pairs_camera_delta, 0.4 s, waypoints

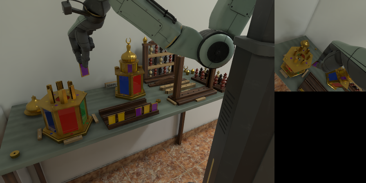R -189 -103 584, -2 89 46, -69 -34 64, 0, tips 20 47 148, 22 65 150, 8 54 76, -13 52 67. Base. Camera 423, -1 -90 -43

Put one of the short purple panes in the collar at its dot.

position x=-120 y=+16 z=+6 rotation rx=+0.5 ry=-6.9 rz=-1.8 thumb thumb_x=+1 thumb_y=+9 thumb_z=-3 index index_x=+2 index_y=-8 index_z=-3 middle middle_x=+0 middle_y=-1 middle_z=+1 ring ring_x=+0 ring_y=-1 ring_z=+1 | base forward=+0 left=+0 turn_left=+0.0
